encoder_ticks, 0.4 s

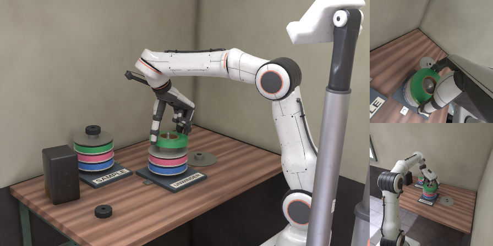R joints -12 13 86 -64 105 67, 604 10 150, -2 11 -99, 8 -99 -11, 128, tips 21 -7 177, 34 142 178, 9 142 178, -14 60 80, -31 59 72. Torso joints 320. Base. Camera -502 1082 757, 65 -68 -34, -71 -70 2
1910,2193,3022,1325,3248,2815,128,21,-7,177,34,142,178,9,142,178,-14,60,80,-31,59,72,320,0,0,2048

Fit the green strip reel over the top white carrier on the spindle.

1898,2194,3029,1318,3246,2831,113,22,10,179,33,133,180,9,133,179,-14,60,79,-30,59,72,320,0,0,2048
